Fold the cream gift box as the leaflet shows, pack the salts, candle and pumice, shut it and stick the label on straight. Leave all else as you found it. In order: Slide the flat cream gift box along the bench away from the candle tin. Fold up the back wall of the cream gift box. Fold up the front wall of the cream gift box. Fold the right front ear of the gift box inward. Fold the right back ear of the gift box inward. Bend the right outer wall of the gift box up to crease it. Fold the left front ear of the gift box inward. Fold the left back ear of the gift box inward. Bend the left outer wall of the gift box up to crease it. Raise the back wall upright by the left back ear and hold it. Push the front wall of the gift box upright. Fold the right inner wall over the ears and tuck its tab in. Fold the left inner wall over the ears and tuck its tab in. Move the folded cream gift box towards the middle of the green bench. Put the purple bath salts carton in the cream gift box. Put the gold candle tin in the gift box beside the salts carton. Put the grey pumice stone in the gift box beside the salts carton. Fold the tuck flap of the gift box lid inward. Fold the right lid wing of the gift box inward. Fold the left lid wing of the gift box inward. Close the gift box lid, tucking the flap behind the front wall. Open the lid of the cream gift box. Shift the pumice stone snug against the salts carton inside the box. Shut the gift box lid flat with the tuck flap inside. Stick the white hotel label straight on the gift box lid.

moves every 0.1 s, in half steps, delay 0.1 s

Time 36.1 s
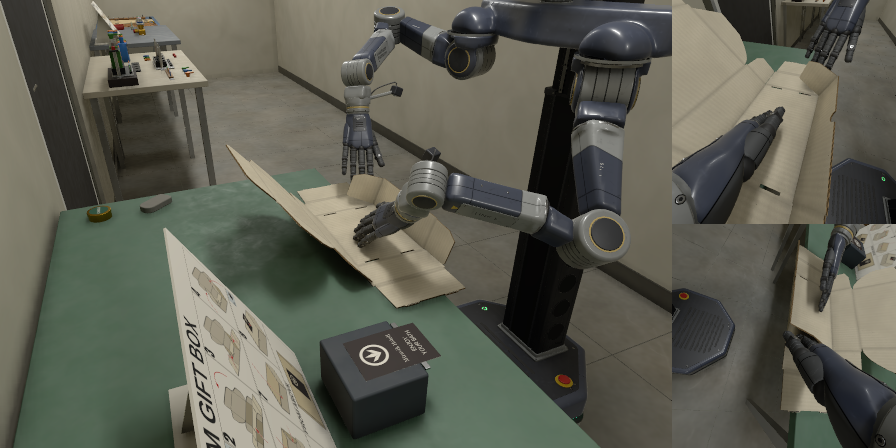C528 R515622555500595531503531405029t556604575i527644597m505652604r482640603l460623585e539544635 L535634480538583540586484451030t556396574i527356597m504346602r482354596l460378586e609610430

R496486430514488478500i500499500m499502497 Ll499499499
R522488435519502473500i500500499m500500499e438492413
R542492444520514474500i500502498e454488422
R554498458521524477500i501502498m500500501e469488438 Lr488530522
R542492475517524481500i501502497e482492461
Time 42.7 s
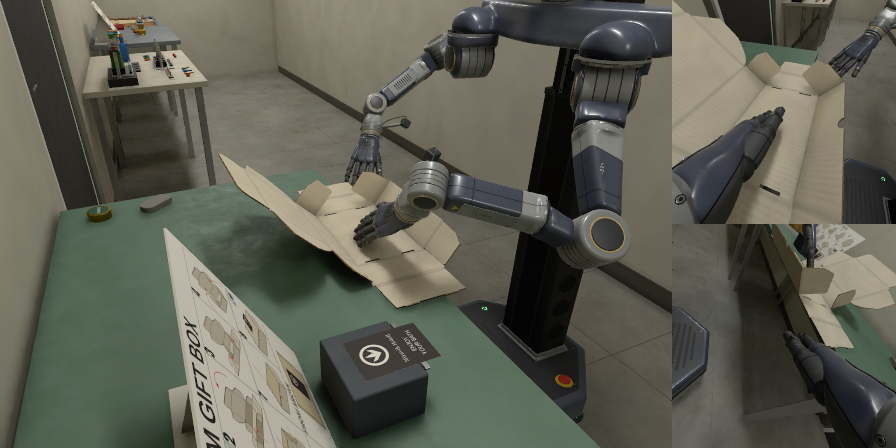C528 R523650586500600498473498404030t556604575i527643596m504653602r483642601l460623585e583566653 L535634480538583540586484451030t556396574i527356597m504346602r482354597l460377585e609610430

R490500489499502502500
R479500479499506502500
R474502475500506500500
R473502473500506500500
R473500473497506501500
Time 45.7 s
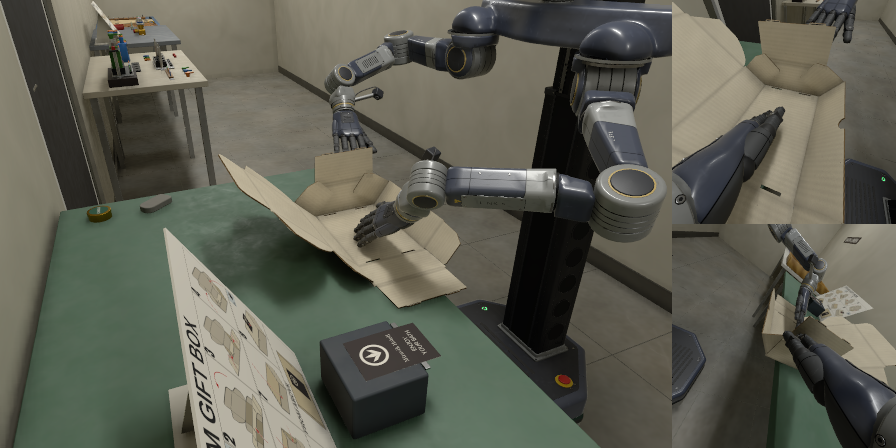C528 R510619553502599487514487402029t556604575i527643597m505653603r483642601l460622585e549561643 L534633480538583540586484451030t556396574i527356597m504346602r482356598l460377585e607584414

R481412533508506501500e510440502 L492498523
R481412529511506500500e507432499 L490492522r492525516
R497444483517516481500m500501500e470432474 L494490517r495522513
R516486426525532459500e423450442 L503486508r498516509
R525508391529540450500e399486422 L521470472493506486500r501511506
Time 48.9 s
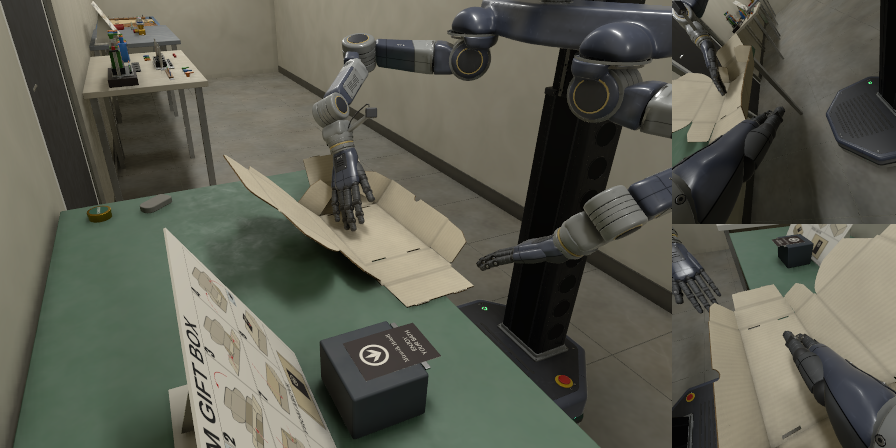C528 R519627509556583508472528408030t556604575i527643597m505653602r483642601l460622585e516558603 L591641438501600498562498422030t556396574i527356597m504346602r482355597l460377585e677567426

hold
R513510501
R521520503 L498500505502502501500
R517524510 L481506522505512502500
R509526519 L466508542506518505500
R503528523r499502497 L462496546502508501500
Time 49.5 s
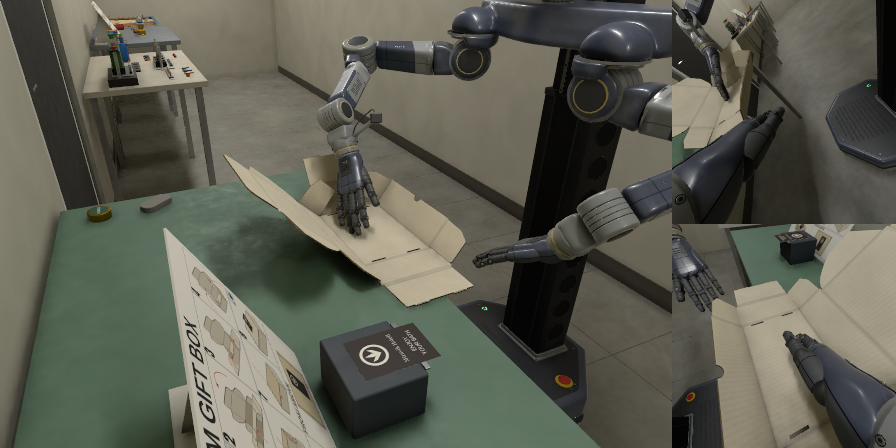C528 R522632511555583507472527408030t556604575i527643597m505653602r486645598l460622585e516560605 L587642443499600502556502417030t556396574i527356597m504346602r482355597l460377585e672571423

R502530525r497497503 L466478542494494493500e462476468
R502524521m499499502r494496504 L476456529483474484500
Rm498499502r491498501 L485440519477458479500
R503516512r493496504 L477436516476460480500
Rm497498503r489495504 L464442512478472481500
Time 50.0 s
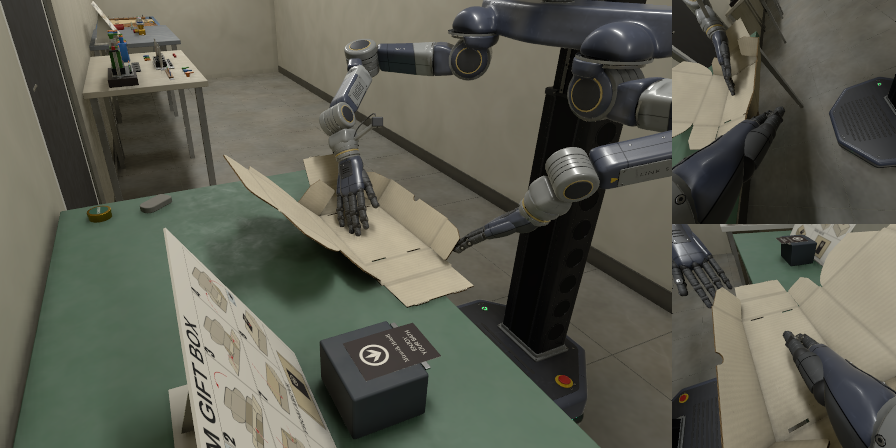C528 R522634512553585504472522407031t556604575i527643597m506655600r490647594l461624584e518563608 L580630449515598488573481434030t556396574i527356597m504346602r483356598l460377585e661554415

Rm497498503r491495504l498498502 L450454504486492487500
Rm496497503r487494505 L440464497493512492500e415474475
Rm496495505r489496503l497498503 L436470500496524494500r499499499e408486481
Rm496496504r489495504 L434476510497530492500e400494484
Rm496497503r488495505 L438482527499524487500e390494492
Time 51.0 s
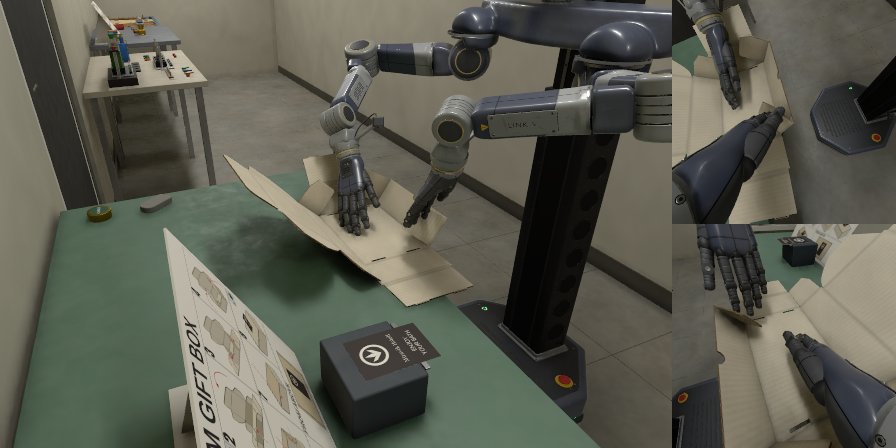C528 R522634513553585504473522406030t556604575i527643597m504655600r486648592l460624585e518563608 L558618463544588481553457427027t556396574i526360601m504347602r482355597l460377585e611545409

Rm498495505r485492508l498497502 L491478505500490489500i501496495
Rm498495505r484491509l499498501 L467452450502506510500e523502493
Rm498495505r484491509 L469452414505512524500e562522479
Rm499495505r483491509l499499500 L484472399507514534500
Rm499495505r483491507 L494494390510514537500i500500501
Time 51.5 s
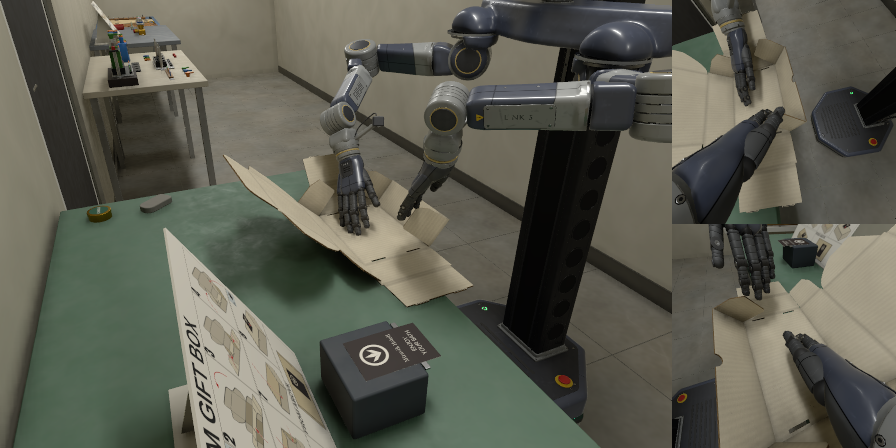C528 R522634512552585504473521406029t556604575i527643597m503652602r484647594l460622587e518563608 L553610454542590484556461427029t556396574i527356596m505347602r482355597l460377585e610546409

Rm499495505r483490509l499499499 L494510390512510536500e593550489
Rm500496505r484490508l499500498 L481528395514506533500
Rr484489509l500501497 L469542403516504529500
Rm500497504l500502496 L460550408516502527500
Rm500499502r484488510l500503495 L456554412515502524500e486566507
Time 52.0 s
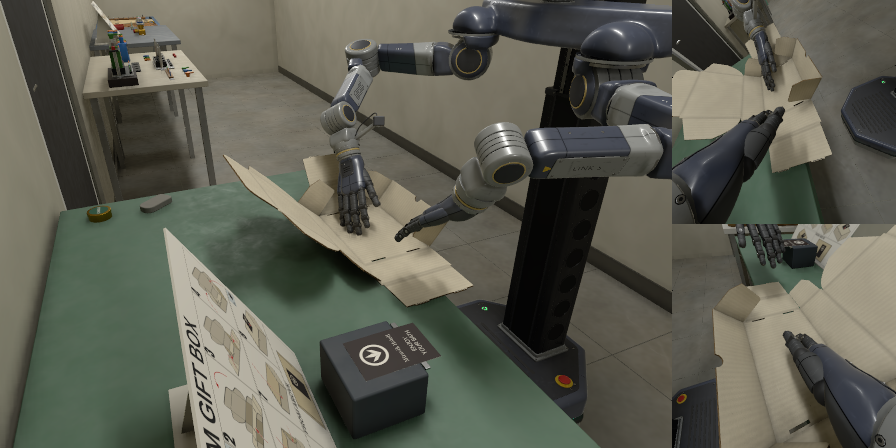C528 R522634512552585503472521406029t556604575i527643597m503651604r483647595l460621587e518563608 L547617426510599495559490420029t556396574i527357597m505347602r482355597l460377585e631562407

Rl499503494 L446560430513504519500e459552508
Rr484487511l499504493 L433568448511504516500e432548511
Rm500499501l499504492 L423572466509504510500e411542517
Rr484486512l500502496 L420570484507506508500e399534525
Rm501499500r484485512l501500499 L419560520505508504500e403526531
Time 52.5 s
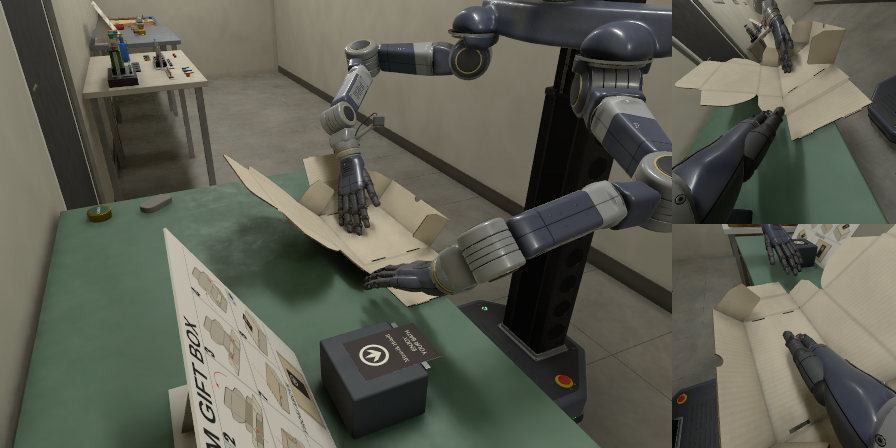C528 R522634512552585503472520406029t556604575i527643597m504652604r483647595l459625583e518563608 L530635410495600508557509418029t556396574i527357597m505347602r482355597l460377585e617577409

Rr484485513l501500500 L425546550501508503500e419516529
Rm500500499r484484513 L452522540e453512521
Rm500501498r483484513l500501499 L485506515e484504506
Rm500501497 Le498500499
Rm500502497l499501498
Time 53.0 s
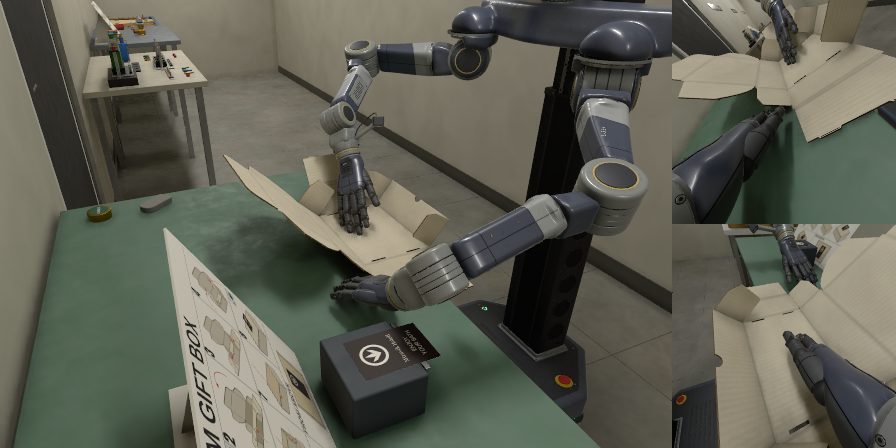C528 R522634512552585503473520406028t556604575i527643597m504651605r483646596l460623585e518563608 L517644417494599510553512416029t556396574i527357597m505347602r482355597l460377585e600582415

Rm500502496r484483513 L503494503
Rm500502496 L521480512498498499500
Rm500503494r484483514l500501499 L542462523496496498500
Rm500504493r483482514l500501499 L551454534495494498500
Rm500504493l500501498 L548454544494492495500e566478479
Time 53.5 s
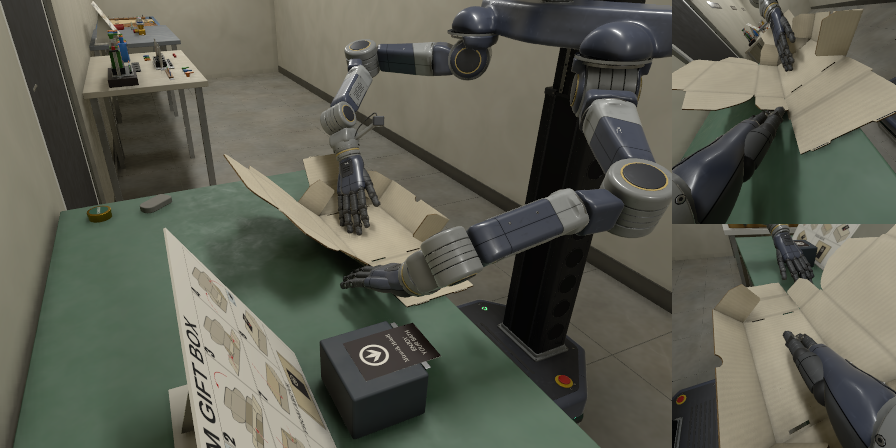C528 R522634512552585503473520406029t556604575i527643597m504653603r483647595l460623586e518563609 L523638420494600508555509417029t556396574i526357597m505347602r482355597l460377585e608581412

Rm500501499r484481515l500502498 L541456551494488493500e556472483
Rm500499503 L534458557493486492500i501499499e548466486
Rm500498504r484480516l500501498 L526462564491482491500e534462489
Rl500501498 L518468572489480491500i501499498e517456490
L510472575488478488500i501499498e493448492
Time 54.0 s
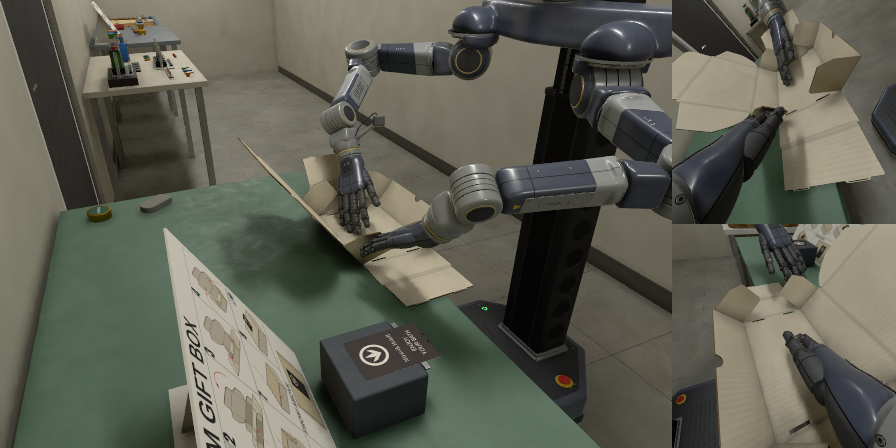C528 R522634512552585503472520406030t556604575i527643597m504654602r482646596l461622586e518563608 L534627436502600498568497427029t556396574i526357598m505347602r482355597l460377585e624570407

Rr484480516l499502498 L502478578487474485500e469438495
Rr484479516 L491488579487470481500m501501502e441428500
L480498579486466478500i500500501e414434512
Rr485479516 L470510572486462478500m501500500e394448527
Rr485479516 L470514561487464481500m501498498
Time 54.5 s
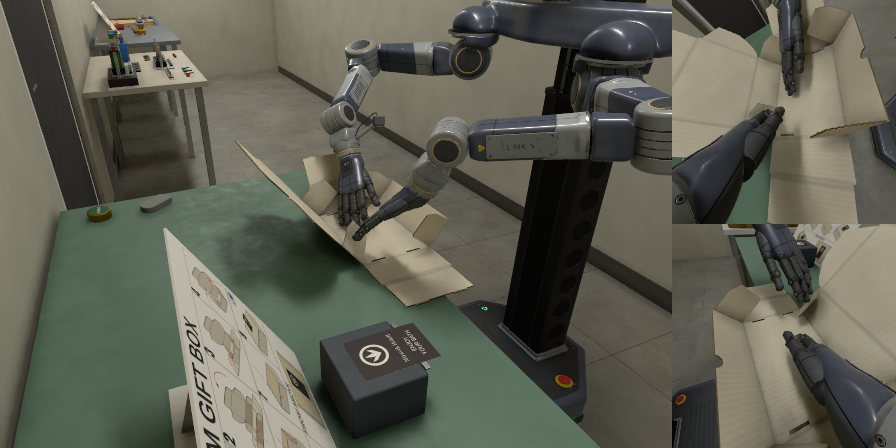C528 R522633512552585503472520406030t556604575i527643597m504654602r482646596l460624584e518563608 L532624454519597488582477448029t556396574i527356596m504349604r482355597l460377585e612555408

L508484532496486494500
Rr484478516 L553450500506512507500m500498498
L575446465511522516500
Rr484478516 L573464439512522518500e640518477
L560488415512518516500e634540490
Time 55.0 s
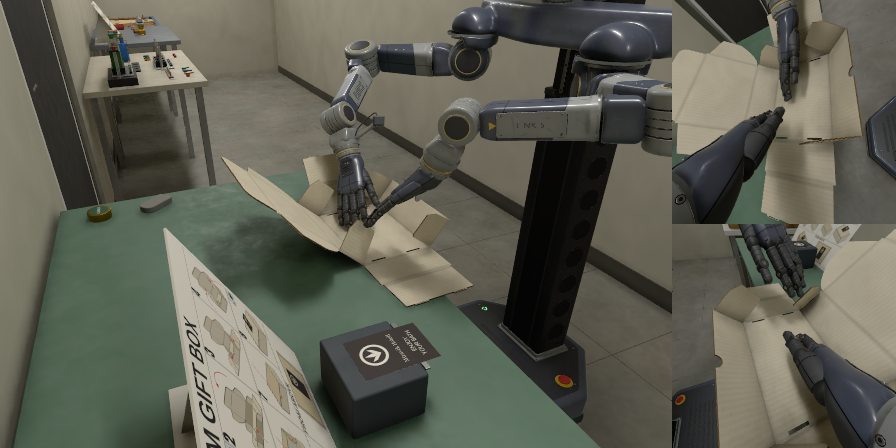C528 R522633512552586503473520406030t556604575i527643597m504654602r482645597l460624584e518563608 L541617455517598489583479448030t556396574i527356597m505346602r482355597l460377585e615550408

Rr485478517 L550508402512512516500e625560504
L557520407511508514500e618562516
Rr485478517 L573528421509506510500e610558528
L589532443505502509500e609546540
L601536464504498506500e612534552
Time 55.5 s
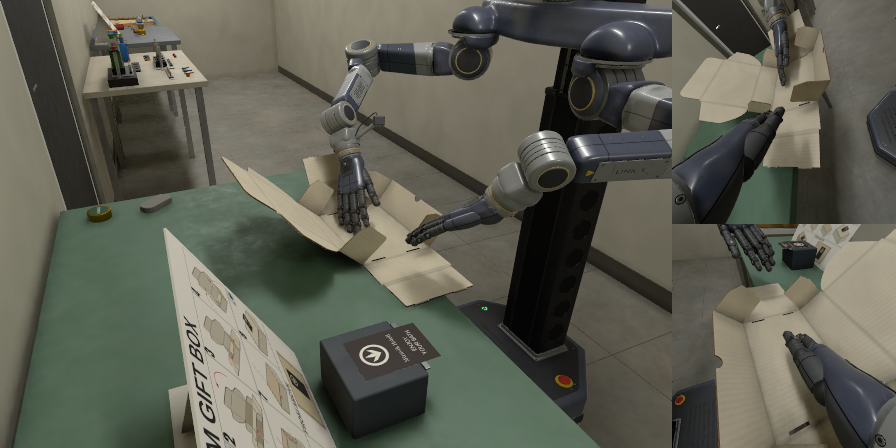C528 R522633512552586503472520406030t556604575i527643597m504654602r482645597l460624584e518563609 L559621432503600498580497439030t556396574i527356597m505346601r482355597l460377585e649564410

Rr486478516 L606540479503496503500
L600542488502496501500
L573538498502496501500e566498549
L549532509e529424513
Re492496483 L536530512500496500500e509386495
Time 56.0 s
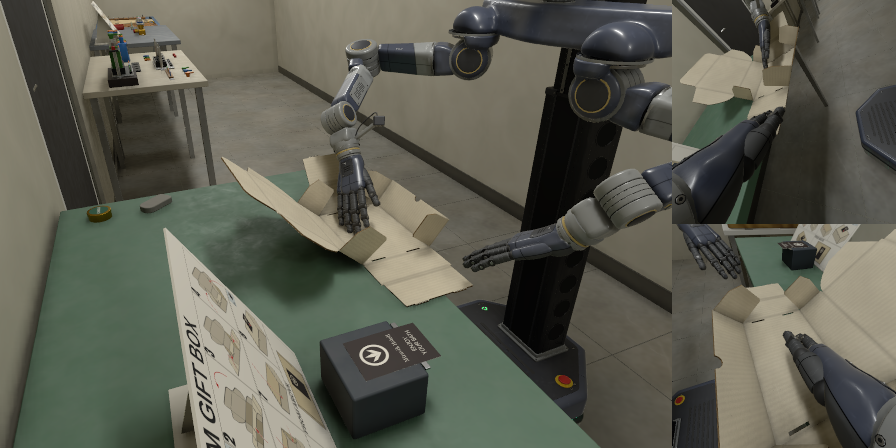C528 R522633512552586503472520406030t556604575i527643597m504653602r482645597l460624584e518563608 L584632428499600501582502442030t556396574i527356597m505346601r482355597l460377585e677565426

L536530512e501400498
L531546514500492500500e493442497
L521578521500488500500e494504495
L513582521502488501500e497540497
Rr486478516 L503544512
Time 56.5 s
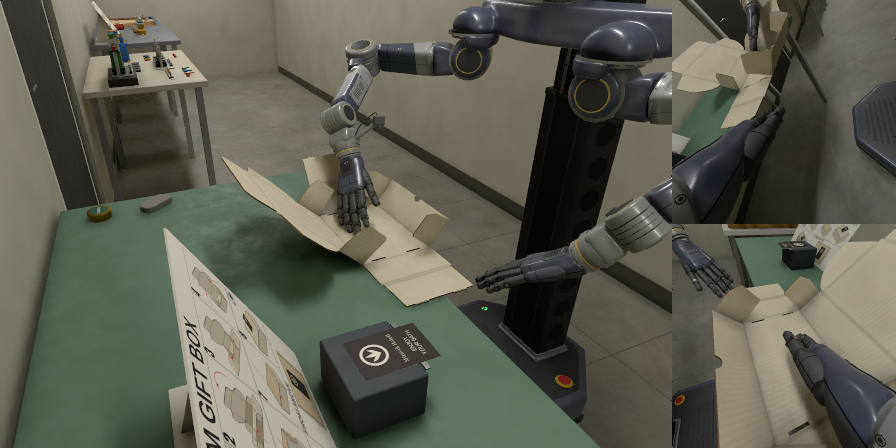C528 R522633512552586502472519406030t556604575i527643597m504653602r482645597l460624584e518563608 L591647432498600501586502448030t556396574i527356597m505346601r482355597l460377585e676553425

hold
hold
Rr487478516
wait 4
L482500501499496502500
L467500501499494502500
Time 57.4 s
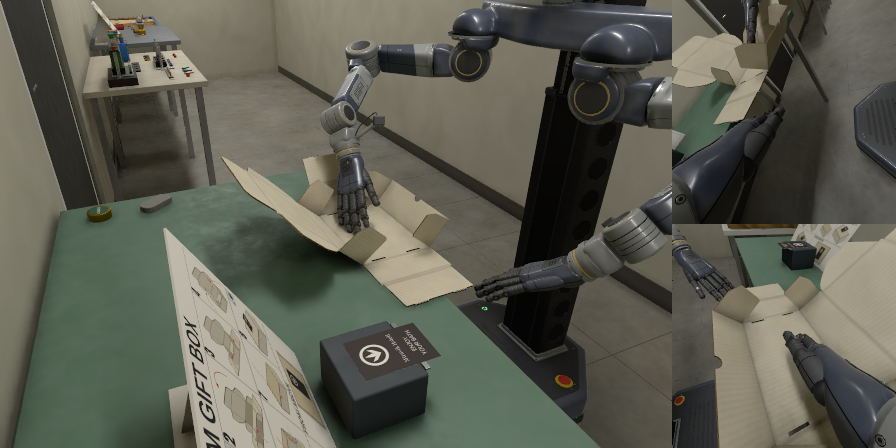C528 R522633512552586502472519406030t556604575i527643597m504653602r482645597l460624584e518564609 L591650433498600502587503450030t556396574i527356597m505346601r482355597l460377585e676557425

L462500501500494500500
L462502501502494501500
L463502499501494503500
L466496498501494503500e475496482
L479470493503498508500m499500500
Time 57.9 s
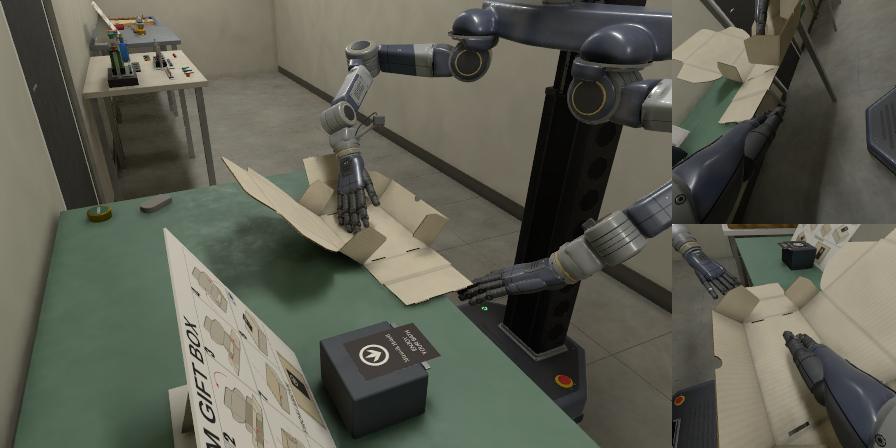C528 R522633512552586502472519406030t556604575i527643597m504653602r482645597l460624584e518564609 L582650432497600502589504455030t556396574i527356597m505346602r482355597l460377585e670558420

Rr487479517 L493446490507502514500
L495434496508508517500m500501500
L486434507507516514500e520506513
Rr487479516 L473438521507520510500e493494492
Rr487480516 L463442534505524504500i499503502m500500501e472484479
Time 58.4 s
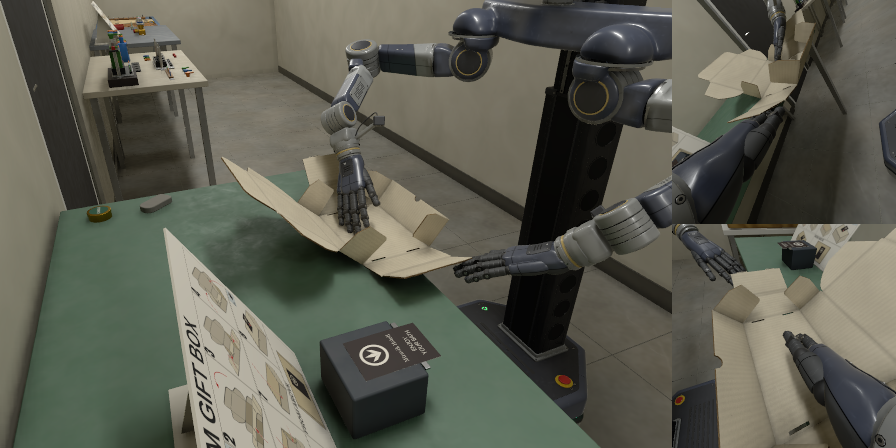C528 R522633512552586503472520406030t556604575i527643597m504653602r482645597l460624584e518564609 L578637431486599508586516451029t556396574i527357597m504348603r482355597l460377585e674560424

L454454545500526500500i500502502m500499500e452478465
Rr487480515 L448470551497528497500i500500499e434480457
L443486553495530496500i501497496e417484454
Rr487480515 L440502552494532495500m501498498e400490455
Rr487479515 L441512554495530496500m501498497
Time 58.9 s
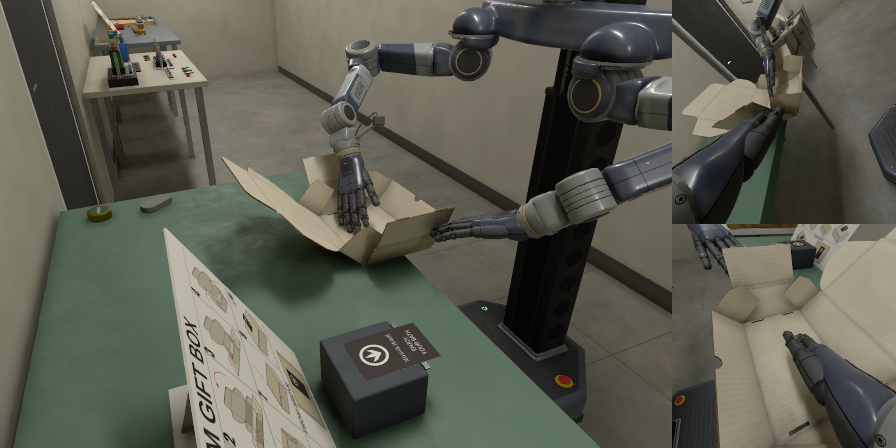C528 R522633512552586502472520406030t556604575i527643597m504653602r482645597l460624584e518563609 L564627443489599511568515429028t556396574i527358598m504348603r482355597l460377585e653554411

L447508549496526498500
L477478512
Rr487479516 L509440471496500498500m499502502e518460508
Rr487479516 L520416456497494497500m500501501e533442515
L516410459495494496500m500501502e526442516
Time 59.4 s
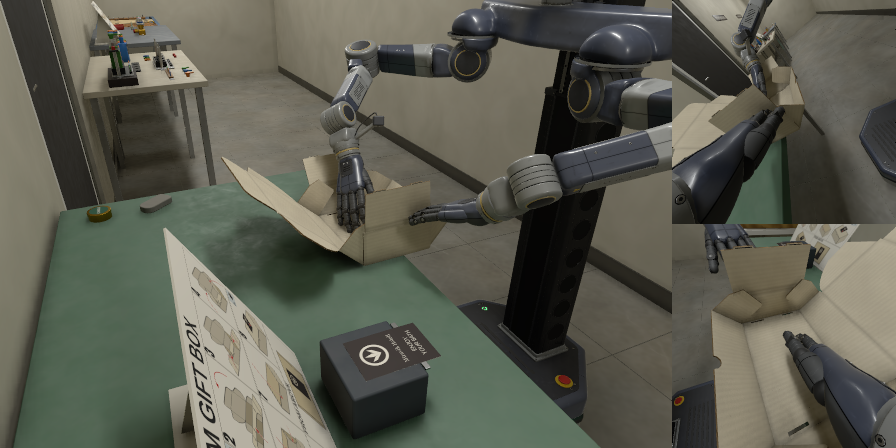C528 R521633512551586502472519406030t556604575i527643597m504653602r483645597l460624584e518564609 L557619446492599510558512420029t556396574i527357596m504347601r482355597l460377585e648549410

Rr487479516 L508410462492496494500
L500418471495496491500e503468508
L471464502510492483500m500499499e457504487
L435514532524490476500e409526473
Rr487478517 L417538548532492473500m500499499e386556471
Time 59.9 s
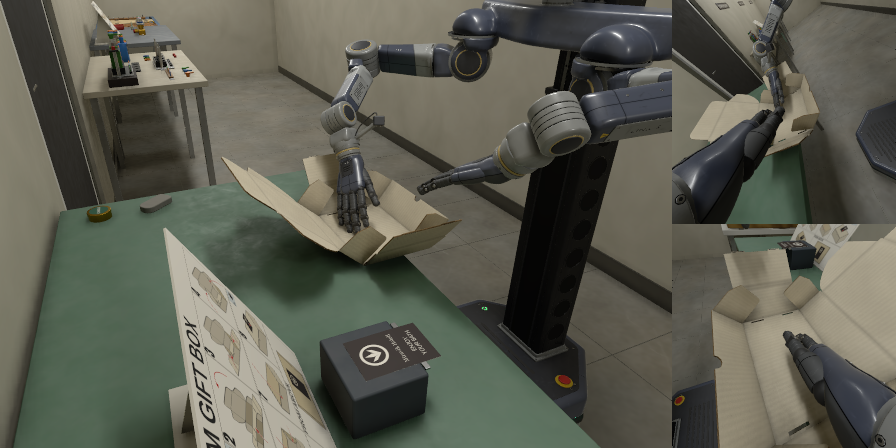C528 R522633512552586502472520406030t556604575i527643597m504653602r482645597l460624584e518563609 L557601440500600510563508423029t556396574i527357596m505347603r482355597l460377585e646543411

L417538553533490471500e386568482
L420536552533490471500e393578494
Rr486479516 L420534552532490473500e396576506
L420534552532490473500e400580519
L426532548529492474500e408580529
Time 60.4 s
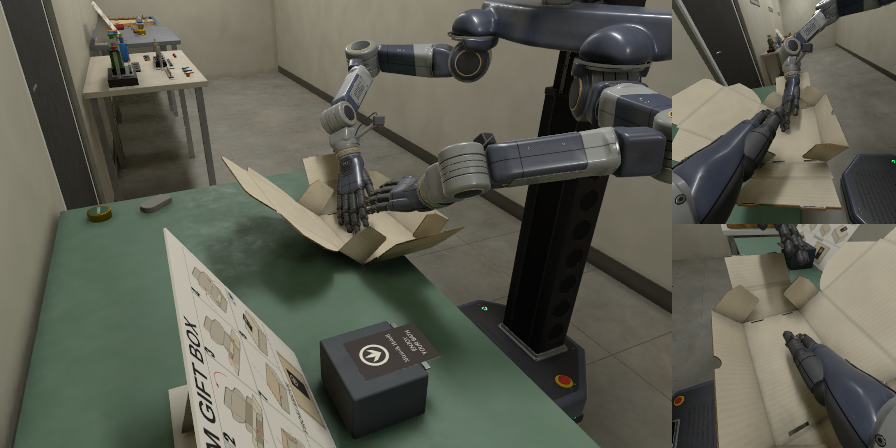C528 R521633512551586502472519406030t556604575i527643597m504653602r483645598l460624584e518564609 L533612455525586544573512433029t556396574i527357596m505346602r482355597l460377585e610565408

Rr486479516 L454520530518494484500e446550522
hold
hold
hold
L499500502
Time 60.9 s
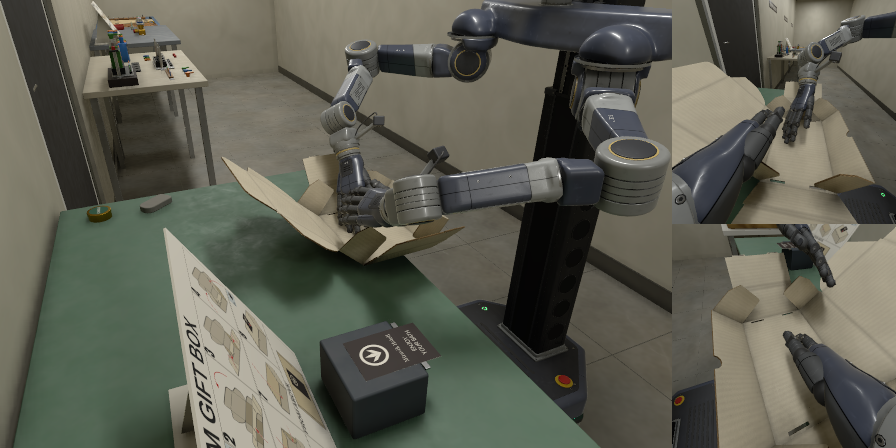C528 R522633512551586502472519406030t556604575i527643597m504653602r483645598l460624584e518563609 L526615461532578554577512437029t556396574i527357596m505346602r482355597l460377585e603571411

hold
hold
Rr485479516 L499500502
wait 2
L498526504510500507500
L498548504517500512500
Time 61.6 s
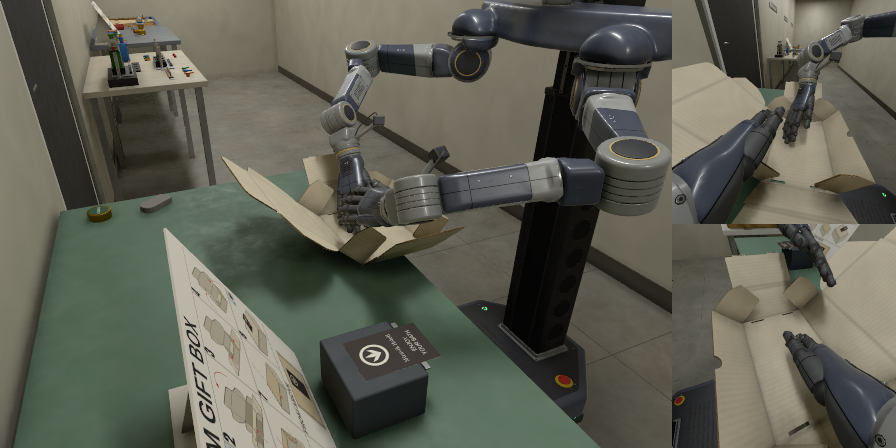C528 R522633512552586502472520406030t556604575i527643597m504653602r483645598l460624584e518563609 L525615461531578555576514437029t556396574i527357596m505346602r482355597l460377585e604574411

L503546503511500509500
L506532505504500506500
L515520511498502505500
L522510514494502508500e523500493
L527508519494502508500
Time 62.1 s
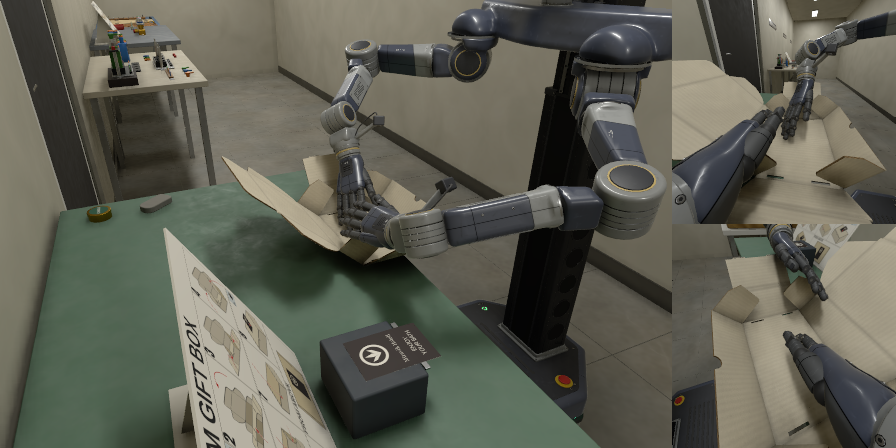C528 R521633512552586502472519406030t556604575i527643597m504653602r483645598l460624584e518563609 L526625462526576560575523438029t556396574i527357596m505346602r482355597l460377585e607582413

L527510519494502508500l500501501
L526514516494502508500
Rr485479515 L526516516495502506500
L527518514495502506500
L527522514495504506500l499502502e525504498
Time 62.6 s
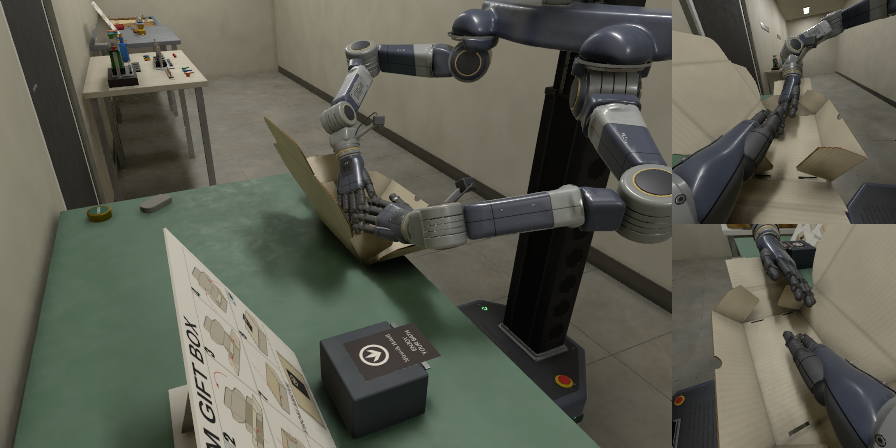C528 R521633512552586502472520406030t556604575i527643597m504653602r482645598l460624584e518563609 L533627466518582554571527435029t556396574i527357596m505346602r482355597l461376584e617584411

Rr485480515 L528526517496502505500
R504520511 L525528518497502503500
R502512496 L516522514l498502503
R497502481r486481514 L506514505
R496496474
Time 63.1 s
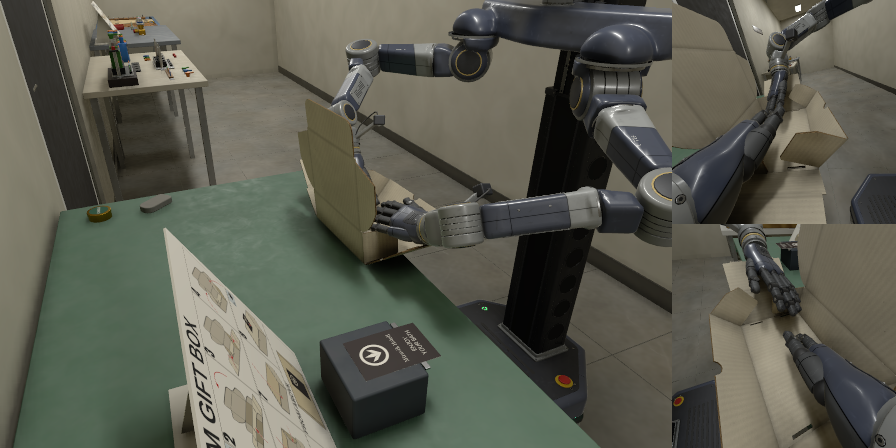C528 R521632511551586502471520406030t556604575i527643597m504653602r479640602l460624584e517562607 L538630468513586550568530433029t556396574i527357596m505346602r482355597l461376584e622585411

R495492476r489484510
R498490486r491490506 Ll497504504
R500482500510498491500r494495502
R503456532507494499500r497500499e506460516 Ll496504503
R507430558503490508500r504507495 Ll496503502
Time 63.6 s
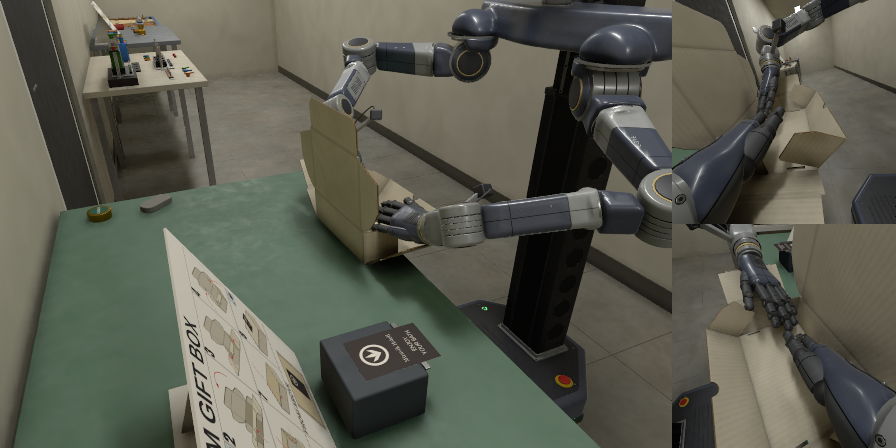C528 R520628507554584506472525407030t556604575i527643597m504653602r469626613l460624584e516560603 L538631468512586550567530433029t556396574i527357596m505346602r482355597l461377585e622585411

R523428565499490513500r509513491 L503512503501500492500
R547442561492492512500r509514490
R575464547488498508500r507512490e549478577
R596486534483504503500r506507494e552484569 Ll497501502
R604500522480506500500r504503497e549496561
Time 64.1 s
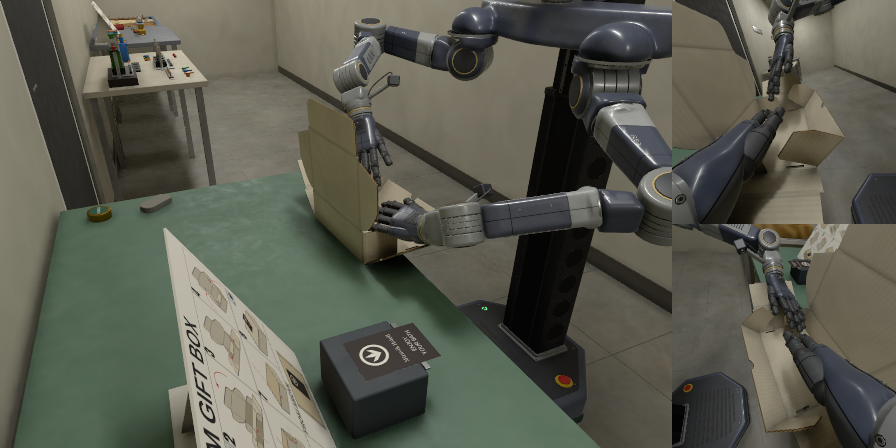C528 R530612522544589505475517405030t556604575i527643597m504653602r479642601l459624584e525549621 L538631469512586550568530433029t556396574i527357596m505346602r482355597l460378585e622584411

R604508512479508497500e540502547 Ll498503503
R605520496481510494500e520500520 Ll498505505
R600528483483512490500
R581524481486510492500 Ll498503503
R566520486488506492500e480518482
